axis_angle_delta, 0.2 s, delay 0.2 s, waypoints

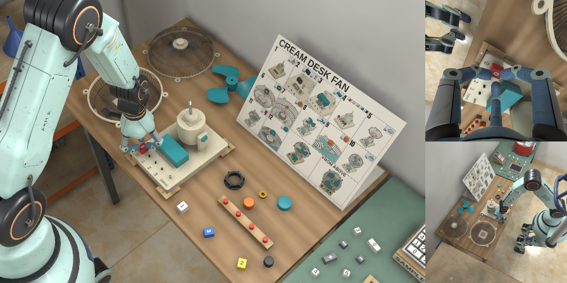R 361 131 55, 1 0 -100, 100 -1 1, 18, tips 0 -16 133, 14 8 133, -15 8 132. Base. Camera -18 -579 1168, 39 43 -81, 74 -67 0

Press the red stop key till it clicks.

position: 0.0 0.0 -0.4; rotation: 0.01 -0.03 1.00 0.5; gripper: 0.2; thumb: 0.0 0.6 -0.4; index: -1.0 -0.6 -0.6; middle: 1.0 -0.5 -0.6
base: 0.0 0.0 0.0
